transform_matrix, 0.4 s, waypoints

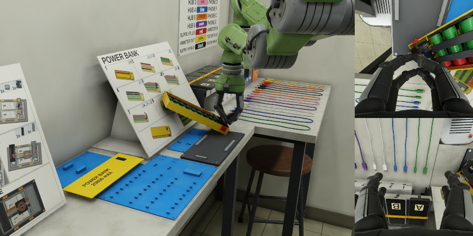R 329 -515 143, 0 0 -100, 0 100 0, 126, tips 18 -74 147, 18 74 147, -18 74 147, -18 -75 146. L 321 -311 49, 0 -4 -100, 100 -1 0, 0, tips 18 3 146, 18 -8 147, -18 1 143, -18 11 149. Base. Camera 125 829 420, 29 -90 -31, -95 -32 3
right matrix: -1.000 0.005 -0.002 0.329 0.005 1.000 -0.002 -0.515 0.002 -0.003 -1.000 0.143; gripper: 0.126; thumb: 0.018 -0.074 0.147; index: 0.018 0.074 0.147; middle: -0.018 0.074 0.147; ring: -0.018 -0.075 0.146
left matrix: 0.006 1.000 -0.002 0.321 0.999 -0.006 -0.037 -0.311 -0.037 -0.001 -0.999 0.049; gripper: 0.000; thumb: 0.018 0.003 0.146; index: 0.018 -0.008 0.147; middle: -0.018 0.001 0.143; ring: -0.018 0.011 0.149
base: 0.000 0.000 0.000

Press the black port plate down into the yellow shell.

right matrix: -1.000 0.005 0.000 0.327 0.005 1.000 -0.002 -0.513 0.000 -0.002 -1.000 0.145; ring: -0.018 -0.074 0.146
left matrix: 0.102 0.995 -0.001 0.319 0.994 -0.102 -0.048 -0.311 -0.048 0.004 -0.999 0.040; thumb: 0.018 -0.002 0.144; index: 0.018 0.001 0.143; middle: -0.018 0.003 0.143; ring: -0.018 -0.003 0.143
base: 0.000 -0.001 0.001
